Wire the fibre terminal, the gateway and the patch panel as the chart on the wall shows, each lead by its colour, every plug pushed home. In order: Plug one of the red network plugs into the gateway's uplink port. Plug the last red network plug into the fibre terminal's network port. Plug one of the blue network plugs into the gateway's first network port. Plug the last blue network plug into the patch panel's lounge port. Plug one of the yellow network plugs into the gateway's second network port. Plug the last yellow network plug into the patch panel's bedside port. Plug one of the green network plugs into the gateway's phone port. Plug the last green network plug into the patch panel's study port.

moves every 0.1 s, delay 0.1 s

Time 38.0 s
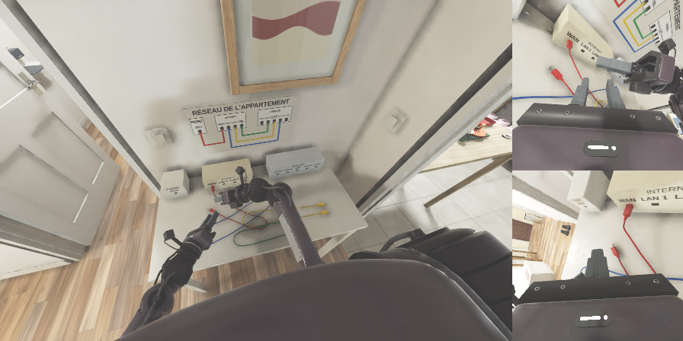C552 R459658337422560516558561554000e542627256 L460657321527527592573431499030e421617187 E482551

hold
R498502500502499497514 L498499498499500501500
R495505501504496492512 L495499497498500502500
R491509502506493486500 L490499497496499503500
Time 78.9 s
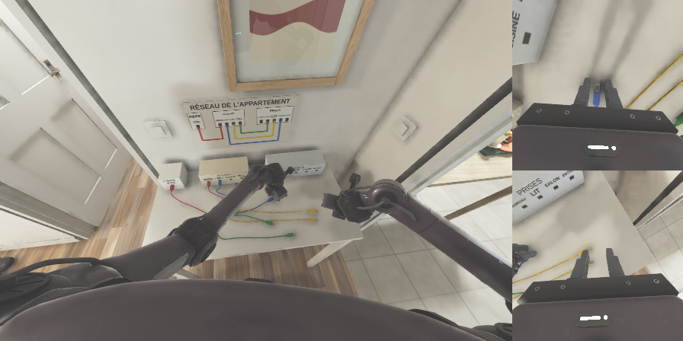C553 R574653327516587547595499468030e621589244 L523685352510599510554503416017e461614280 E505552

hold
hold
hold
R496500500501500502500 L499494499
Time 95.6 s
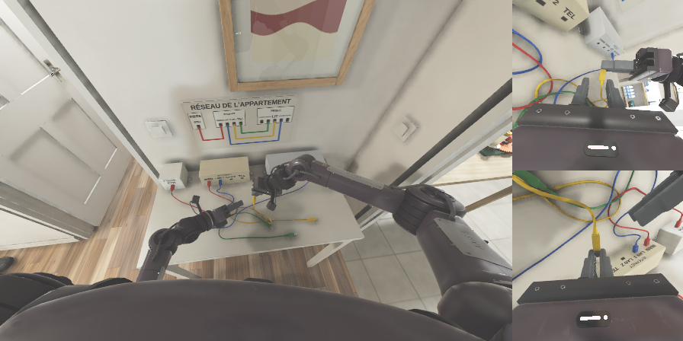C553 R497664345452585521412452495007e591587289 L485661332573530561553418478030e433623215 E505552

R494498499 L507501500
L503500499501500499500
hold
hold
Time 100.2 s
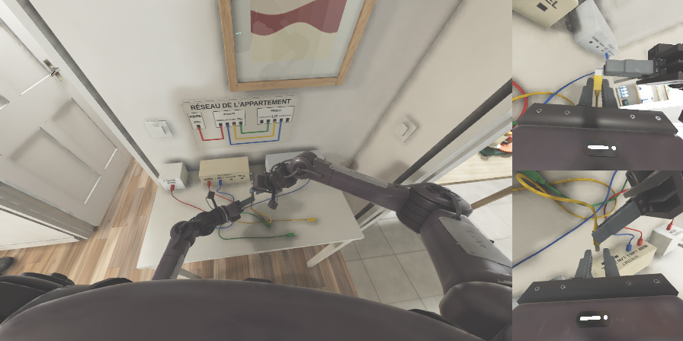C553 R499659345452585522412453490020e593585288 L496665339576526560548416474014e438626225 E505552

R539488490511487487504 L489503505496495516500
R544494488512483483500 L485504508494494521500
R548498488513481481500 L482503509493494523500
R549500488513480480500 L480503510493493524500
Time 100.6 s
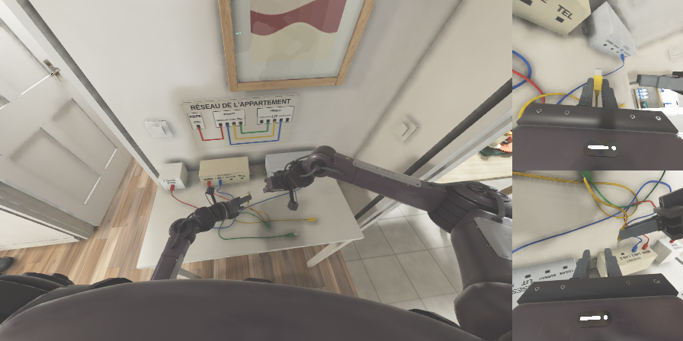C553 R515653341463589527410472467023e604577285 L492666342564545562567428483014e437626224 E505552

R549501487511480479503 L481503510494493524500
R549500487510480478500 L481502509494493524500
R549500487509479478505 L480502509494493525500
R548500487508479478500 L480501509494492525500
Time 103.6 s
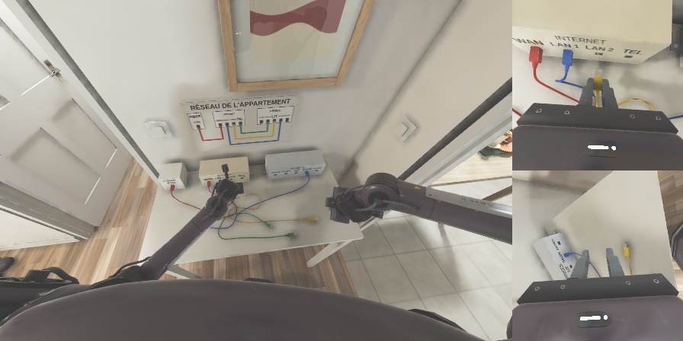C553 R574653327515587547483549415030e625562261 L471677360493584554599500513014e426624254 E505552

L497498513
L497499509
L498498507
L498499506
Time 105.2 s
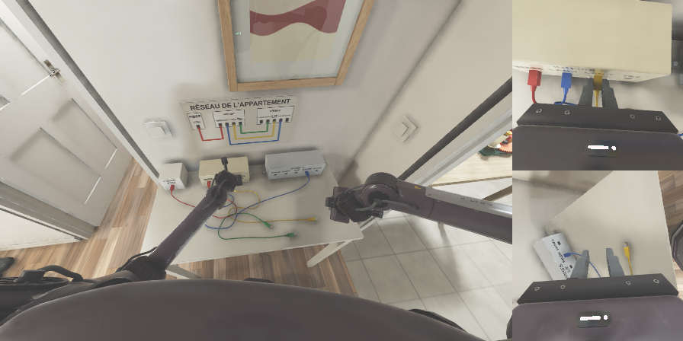C553 R574653327515587547482549415030e625562261 L469677369493583555599500513014e430624259 E505552

hold
L499499498500500500516
hold
hold
hold
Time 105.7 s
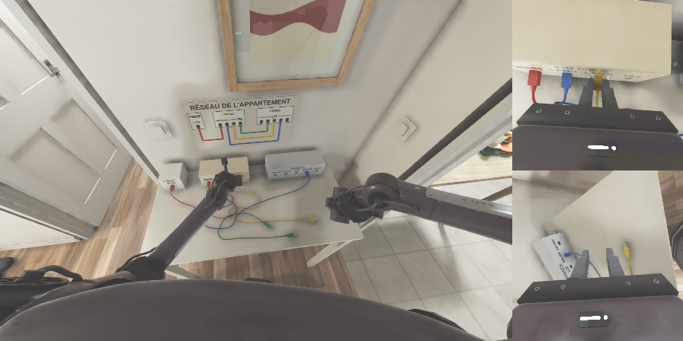C553 R574653327515587547483549415030e625562260 L469677369493583555599500513014e430624259 E505552

hold
hold
hold
hold
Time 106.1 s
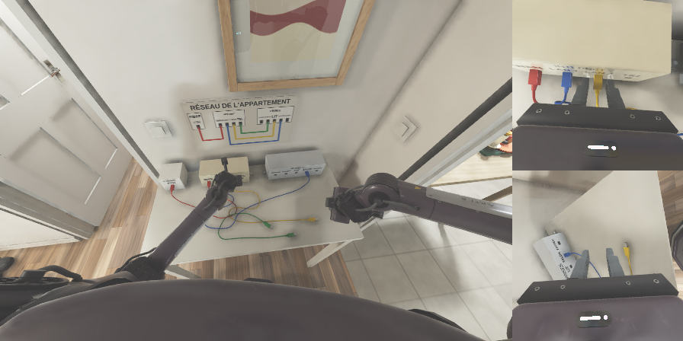C553 R574653327515587547482549415030e625562260 L469677368493583555599500513030e430624259 E505552

L500499499
L500494496
L500489492
L498481485
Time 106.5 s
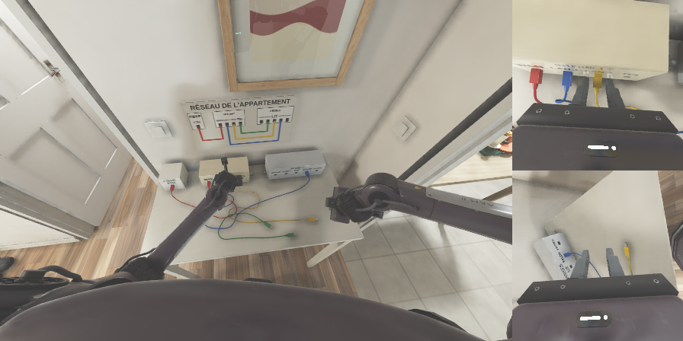C553 R574653327515587547482549415030e625562260 L469675367493583555599500513030e429624258 E505552

L495475479
L486474474499500500500
L476475470498499500500
L467477467498498500500
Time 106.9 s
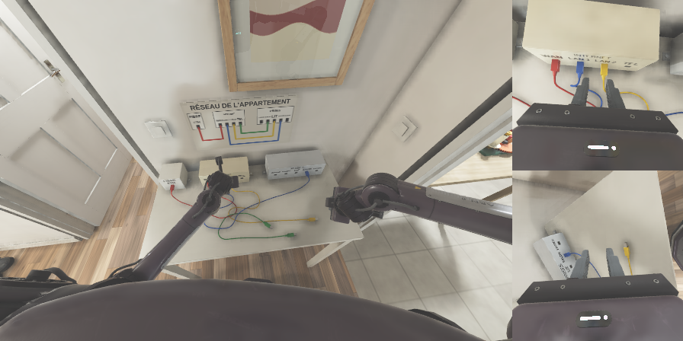C553 R574653327515587547482549415030e625562260 L467666360493583555599500513030e424624252 E505552

L461479465497498500500
L460481465497499500500
L463482467498499499500
L471486474498498500500
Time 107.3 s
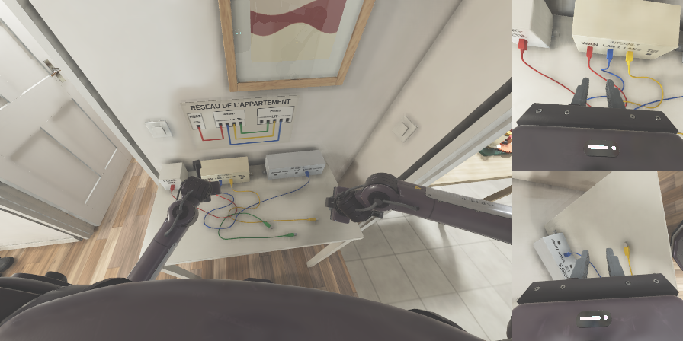C553 R574653327515587547483549415030e626562261 L450656343492586551599500515030e421624234 E505552

L481492483
L490497493
hold
hold
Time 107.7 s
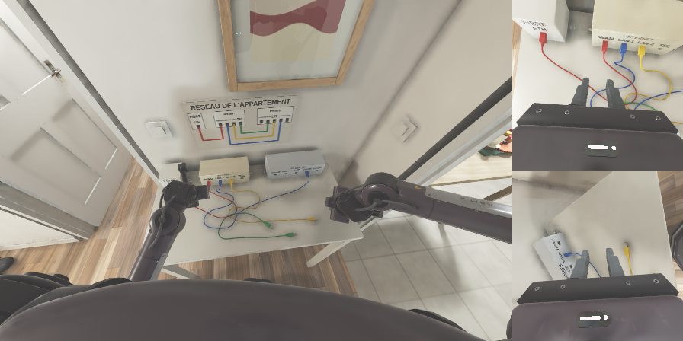C553 R574653328515587547482549415030e625562261 L443653337491586550599500517030e427624224 E505552

hold
L499499498 B500499499
B503494489
B507486472
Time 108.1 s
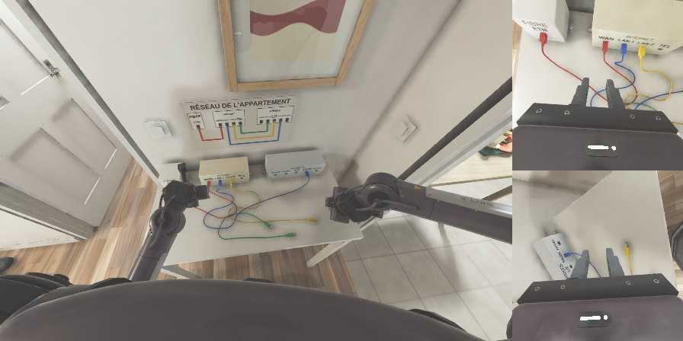C553 R574653327516587547483549415030e626562261 L443653337491586550599500517030e427624223 E505552

B510479458
B510478455
B509482464
B504491482
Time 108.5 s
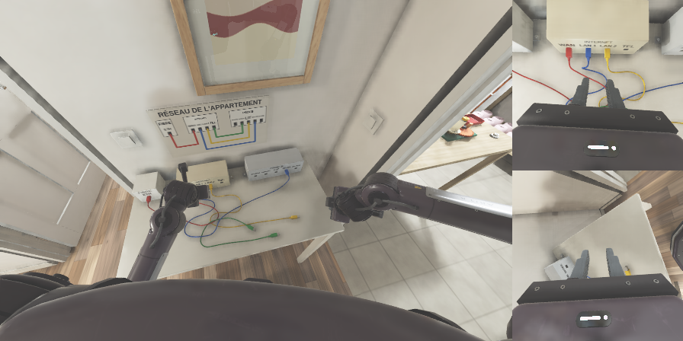C553 R574653327515587547482549415030e623562262 L443653337491586550599501517030e424624222 E505552

L494500496500500499500
hold
L496500499
hold
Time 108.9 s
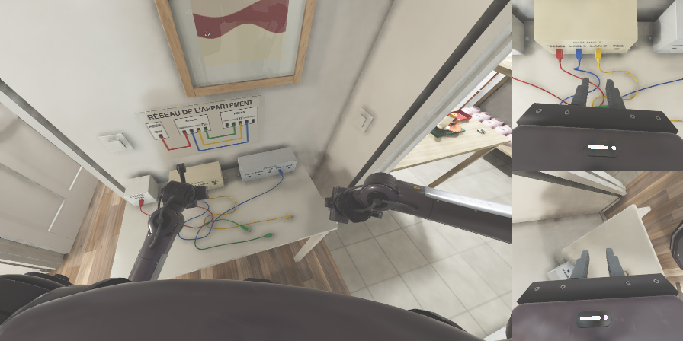C553 R573652327516587547483550415030e626562262 L442653337492586550599500517030e429624223 E505552

hold
hold
hold
hold
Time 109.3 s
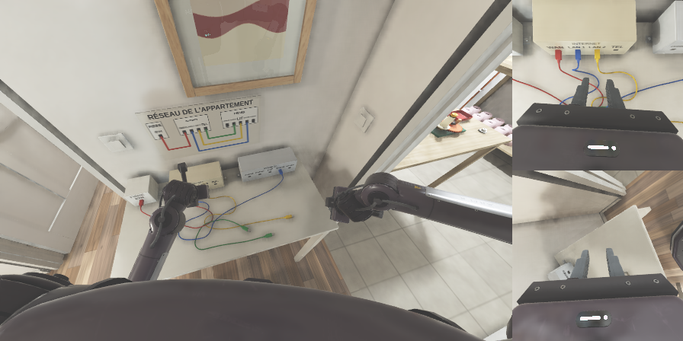C553 R574653327515587547482549415030e625562261 L442653337491587549599500517030e427624223 E505552

hold
R497500499500504502500
R496502500500508505500
R493504500499514509500
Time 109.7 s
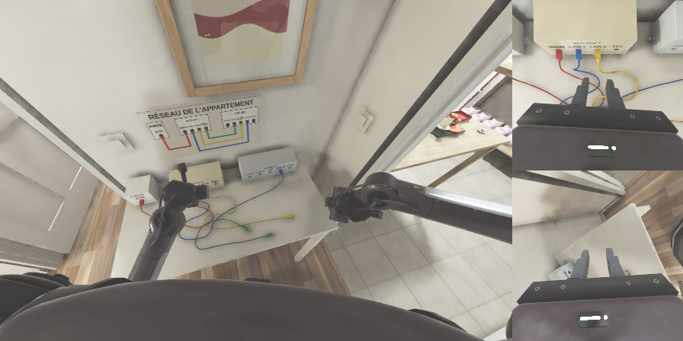C553 R573653328515587546478549416030e625562261 L443653337492586549599500517030e427624224 E505552

R491506499499520512503
R489506499499524513500
R488506499499526513500
R487506500499526513500
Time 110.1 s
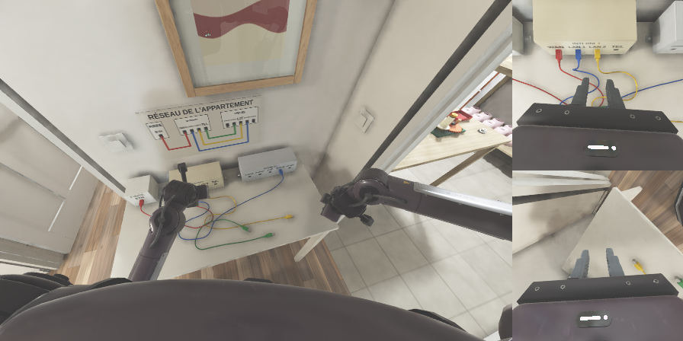C553 R569656328513591541445540427032e623565265 L443653337492586549599500517030e427624224 E505552

R488507499498526513495 L500500499
R489507499498526513500
R488507499498527512500
R488507499497527511504 L500499498
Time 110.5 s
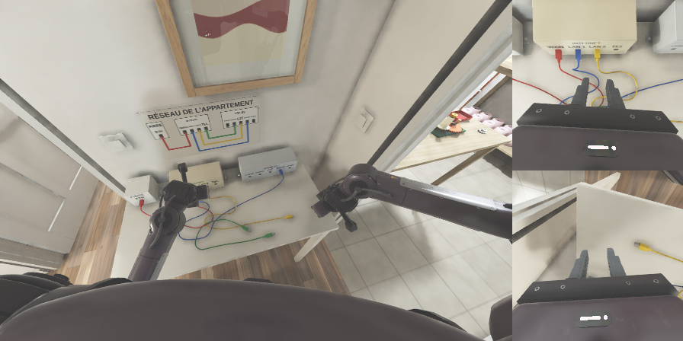C553 R565659328509594533414524455031e620568269 L443653337492587549599500517030e427624224 E505552

R488506499497527511500e491506511
R488506499497527510500
R489507499497527509500
R488507499497528509500
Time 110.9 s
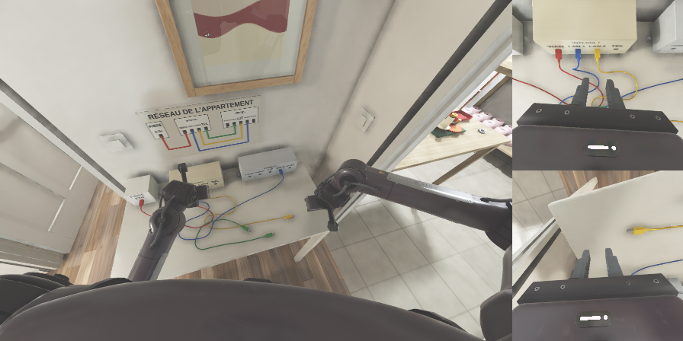C553 R559662327506597525401508494027e616571273 L443653337492587549599500517030e427624223 E505552

R488506499496528509500
R489506499496528508500
R489506499496528508500
R488506499496528507500 L500500499
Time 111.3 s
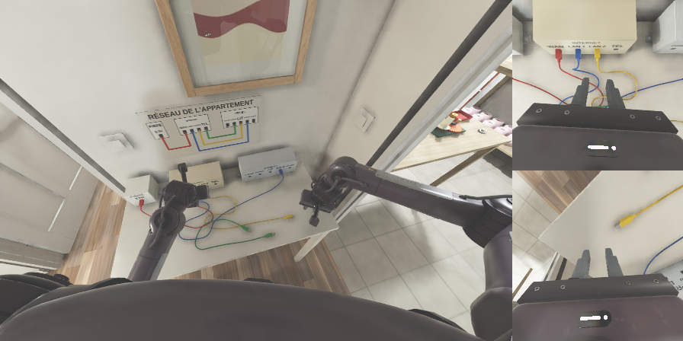C553 R554666327503598517407496536027e612576276 L443653337492586549599500517030e427624223 E505552

R488506499495528506500
R489507499495528506500
R489507500495528505500
R488506499495528504500
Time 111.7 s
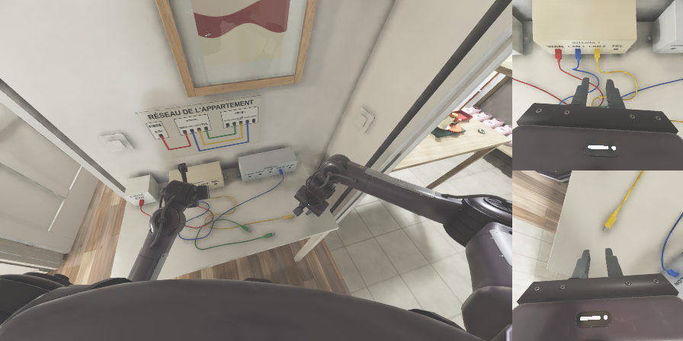C553 R549669327499600509431492572027e608580279 L443653337492587549599500517030e427624223 E505552

R488505499495528504500e488505508 L500499498
R489506499494527504500e489500510
R490506500495525503500e490499510
R493504499496519502500e492501507
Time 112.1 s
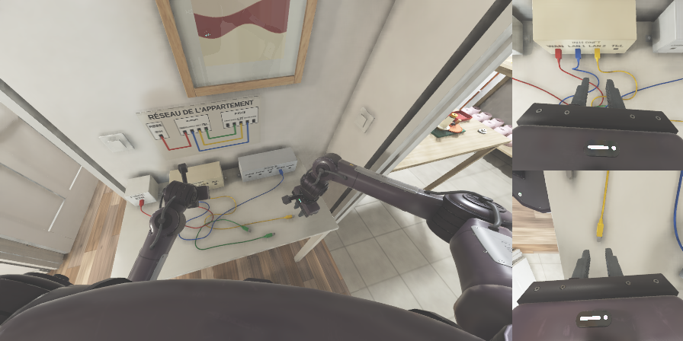C553 R545672327496600502467497594027e604583282 L443653337492586549599500517030e427623223 E505552

R495502499497512501500e494499506
Re496498504
R499499499500501500500
hold
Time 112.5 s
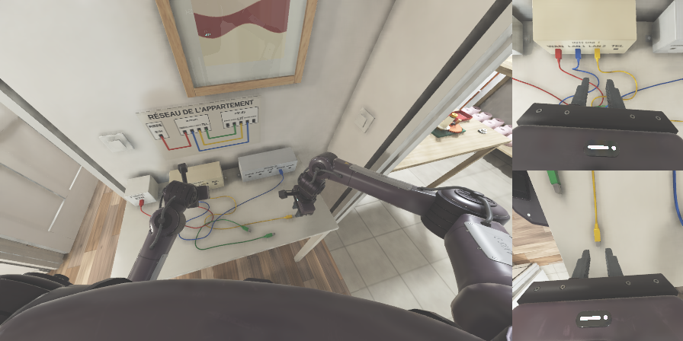C553 R543673327495600499482500598027e601583284 L443653337492586549599500517030e427624223 E505552

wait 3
R501499499 L501500499
hold
hold
L500499499
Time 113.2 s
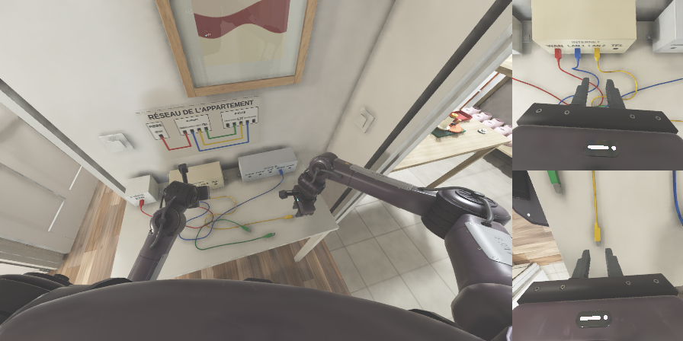C553 R543673327494600499482500598027e601582284 L444653337492587549599500517030e426623223 E505552

hold
R500501499
R500505499
R500510499
R500516499500501500500
R500520500
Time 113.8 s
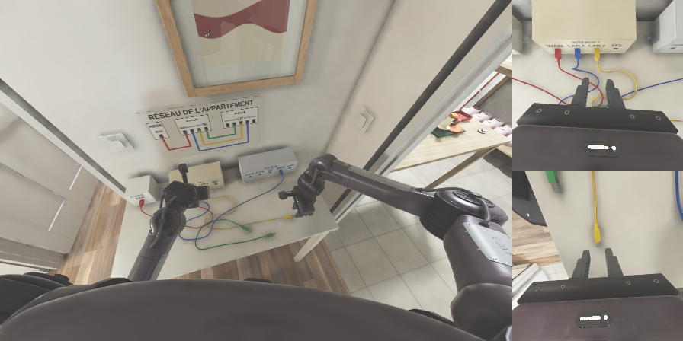C553 R543675328494600499482500598027e601583284 L444653337492586549599500517030e426623223 E505552

R500518500
R500515499
R500511499 L500499499
R500507499
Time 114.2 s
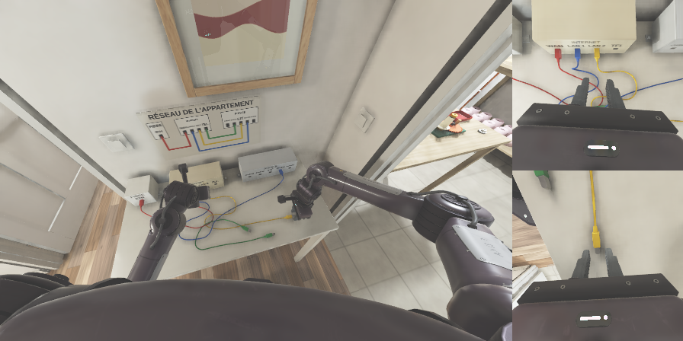C553 R543684328495600499483500599027e599587284 L444653337492587549599500517030e426623223 E505552

R500503499
R500501499
hold
R500499499500500500473
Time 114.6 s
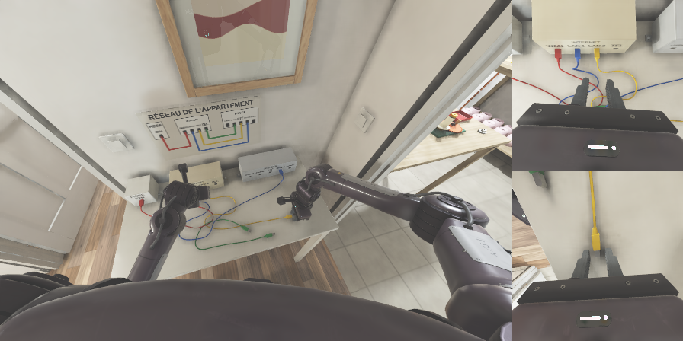C553 R543686328494600499483500599027e598588284 L444653337492587549599500517030e426623223 E505552

R500499499
hold
hold
hold
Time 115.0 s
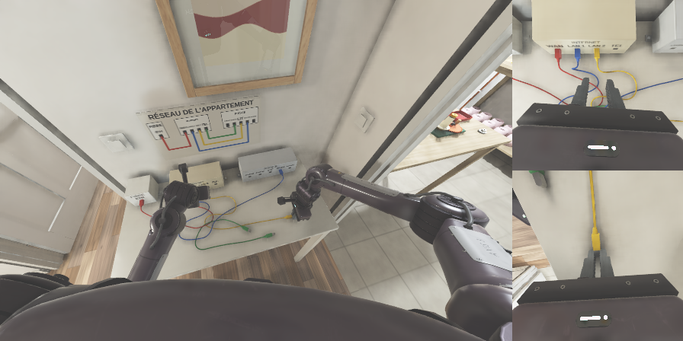C553 R543686328494600499483500599007e598588284 L444653337492587549599500517030e426623223 E505552

hold
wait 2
R500494499 L504499498500501499500
R500487499 L509499496500501498500
R499479499500498502500 L517497493500500497500
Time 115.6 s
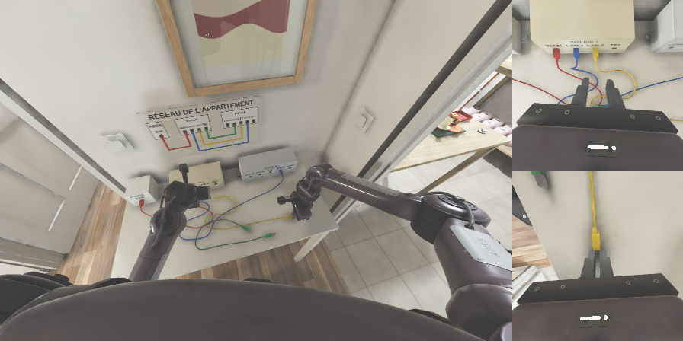C553 R543684328494600499483500599007e598587283 L445653336493587549599499516030e427624223 E505552

R497475499500494505500 L525496491500500496500
R493477499500488510500 L530495489500500496500
R489483498500482514500 L533494487500500495500
R486486498501478518500 L535493486500501494500
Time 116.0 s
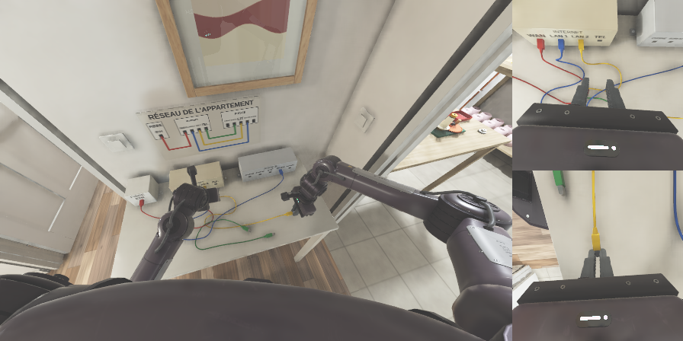C553 R541675328484599498470497595007e603584282 L456651333498587550599493516030e424623224 E505552

R485488498502477520500 L536493486500501494500
R485488498504477521500 L536492486501501494500
R485488499506478522500 L536493486500501494500
R485488499508479522500 L537492486500501494500
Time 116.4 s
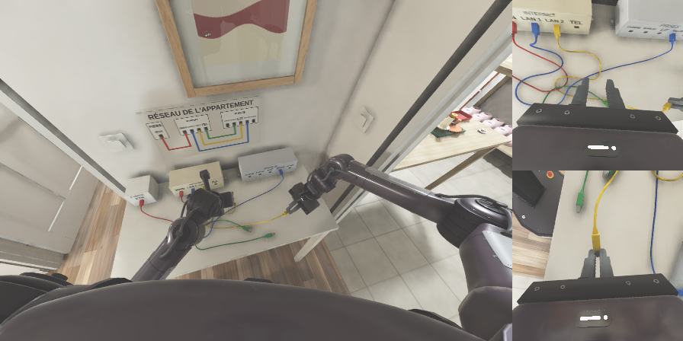C553 R534670327457590491442480579007e607582279 L472648327506586550598485515030e417621228 E505552

R485487498510479522500 L537492486500500494500
R485486498512480523500e503499498 L536492486500500494500
R485486498513481523500 L536493485500501494500
R486487499513483523500 L536493485500501494500
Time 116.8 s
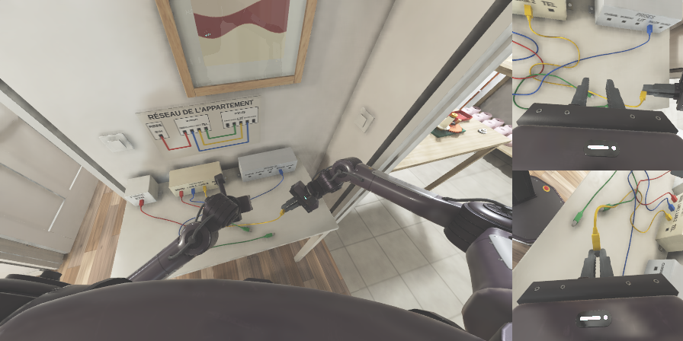C553 R527664327432572486433448553007e609582277 L488645321514586550596476515030e411620239 E505552

R487487498514485522500 L536494486500501494500
R488488498514488520500 L537497489500501494500
R490489498512490518500 L537500491500501494500
R491490498511492515500 L536503493500501494500
